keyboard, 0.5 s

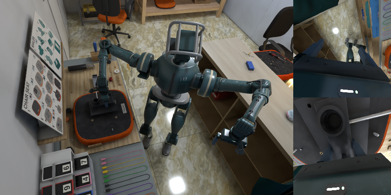R -223 1136 840, 1 100 1, -29 0 96, 56. L 471 891 408, 0 100 0, -95 0 32, 110. Base. Camera 1277, 6 78 62, 100 -7 0

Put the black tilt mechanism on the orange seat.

R> d2 f20 s35 j1 x10
